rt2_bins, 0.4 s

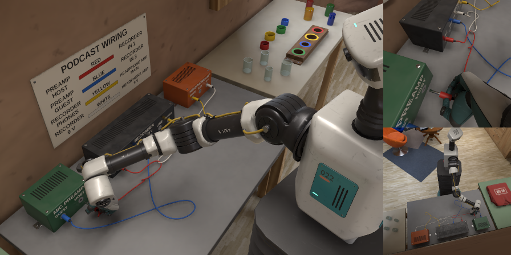R 336 -629 30, 46 -35 -82, -89 -16 -44, 3, tips 18 34 106, 18 58 108, 7 45 62, -10 43 56, -22 42 51. Base. Camera 613 155 1106, -50 -54 -67, -73 68 0

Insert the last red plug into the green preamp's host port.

0 130 117 129 126 128 128 255 128 128 128 128 128 128 128 128 128 128 128 128 128 128 128 128 128 128
